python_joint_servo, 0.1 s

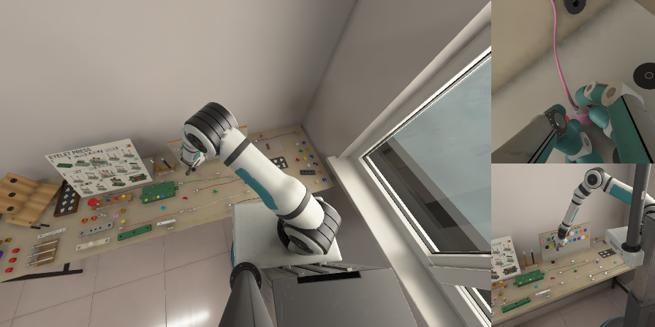R joints -49 57 96 -95 20 128, 553 430 142, 55 11 -83, 81 16 56, 38, tips 0 28 100, 16 -5 146, 16 21 147, -15 22 147, -16 -4 146. Torso joints 869. Base. Camera 9 185 996, 48 -4 -88, -8 -100 0
arm.servo_j([-0.850, 0.994, 1.682, -1.661, 0.355, 2.238])
arm.gripper.move(0.038)
arm.move_thumb(0.000, 0.028, 0.100)
arm.move_index(0.016, -0.005, 0.146)
arm.move_middle(0.016, 0.021, 0.147)
arm.move_ring(-0.015, 0.022, 0.147)
arm.move_little(-0.016, -0.004, 0.146)
torso.move(0.869)
base.move(0.000, 0.000, 0.000)

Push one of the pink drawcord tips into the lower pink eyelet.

arm.servo_j([-0.856, 0.938, 1.750, -1.545, 0.327, 2.135])
arm.move_thumb(0.000, 0.028, 0.101)
arm.move_index(0.016, -0.005, 0.147)
